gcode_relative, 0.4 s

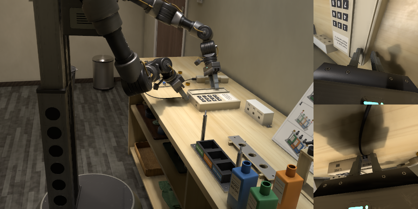R 475 91 22, 60 12 -79, -19 98 0, 27. L 639 161 48, 14 -53 -84, -17 82 -54, 31. Base. Camera 185 -1371 615, 10 91 -40, 100 -8 5

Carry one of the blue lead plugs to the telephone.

T1 G91 G1 X-19.7 Y-3.6 Z56.8 A1.5 B-0.5 C-0.4 S33.8
T2 G91 G1 X-14.8 Y16.3 Z47.4 A1.0 B-0.6 C-3.4 S33.9
